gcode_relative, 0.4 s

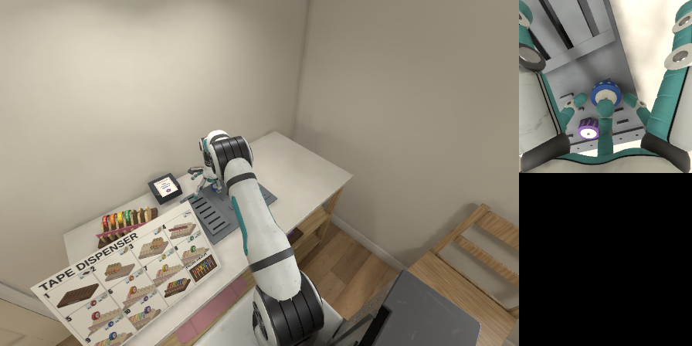R 715 -203 818, 2 6 -100, 21 -98 -5, 104, tips 0 -119 127, 112 -37 129, 24 33 146, 12 -17 93, -39 -13 147. Base. Camera 5 129 1599, 54 -50 -68, -67 -74 0

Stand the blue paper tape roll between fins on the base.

G91 G1 X-0.2 Y-0.4 Z-4.9
M100 (middle) -1.5 -1.0 0.7
M100 (little) 1.4 0.3 0.6
